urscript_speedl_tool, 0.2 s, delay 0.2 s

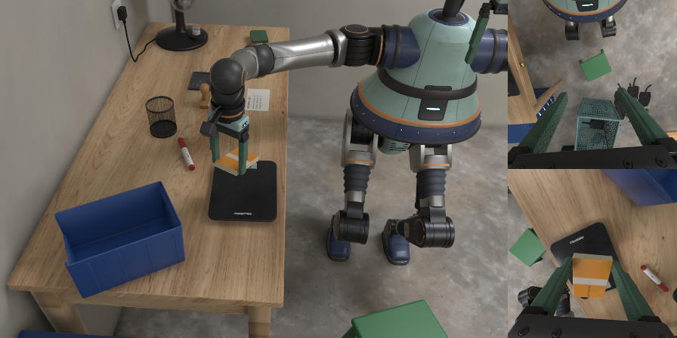R -49 684 755, -1 100 0, -85 -1 53, 61. L 491 446 818, 0 100 0, 100 0 -7, 80. Camera 843, 1 68 73, 100 -1 0

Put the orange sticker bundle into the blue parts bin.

speedl(in_tool([0.184, 0.064, -0.079, -0.16, 0.88, 0.54]), a=5) # right
rq_move(89) # right
speedl(in_tool([0.000, 0.000, 0.000, 0.00, 0.00, 0.00]), a=5) # left
rq_move(0) # left
